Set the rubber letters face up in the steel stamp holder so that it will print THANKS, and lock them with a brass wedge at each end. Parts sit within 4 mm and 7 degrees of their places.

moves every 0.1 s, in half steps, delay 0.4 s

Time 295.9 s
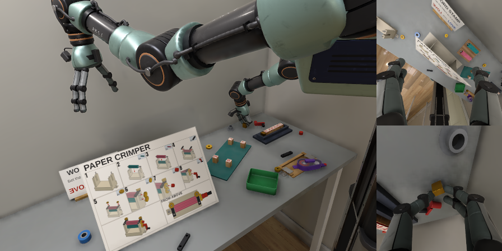C529 R561659539525592529455484588016t500483645i512517647m488514646e589562469 L427558409500600500537500593126t500575645i512426647m488426647e487526363

Rt500513495i500480493m500499501
Rt500511495i500481493m500501501
R501486498t500510496i500482494m500503502
R503470497t500507497i500484494m500504501
R508446496500502500500t500505498i500485495m500505502
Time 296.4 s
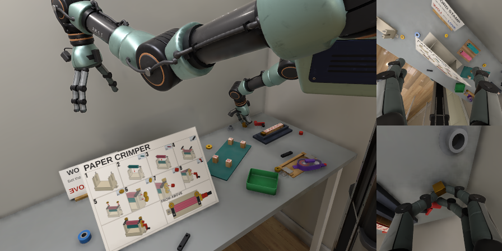C529 R561659539525592529455484588005t500489643i512519647m488502641e589562469 L427558409500600500537500593126t500575645i512426647m488426647e487526363

R522428492500504500500t500504499i500486496m500505502
R557424484502508501500t500504499
R590438473500510500500i500485495
R613460463500512500500t500505498i500489496m500502501
R621478462500516500500t500505498i500490496m500502501
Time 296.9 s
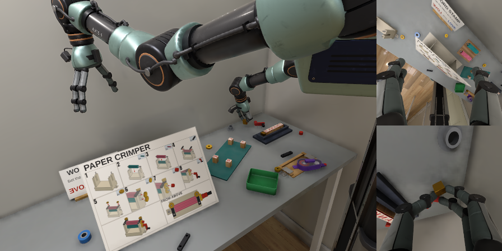C529 R563650538525592529457484589009t500487645i512518647m488507643e599559471 L427558409500600500537500593126t500575645i512426647m488426647e487526363

R624496462499516502500t500504498i500491496m500503501
R617506464499514502500i500492497
R603518468498512499500i500491496
R580528475498510499500t500507497i500490496m500499499
R550532484t500510497i500488496m500497499
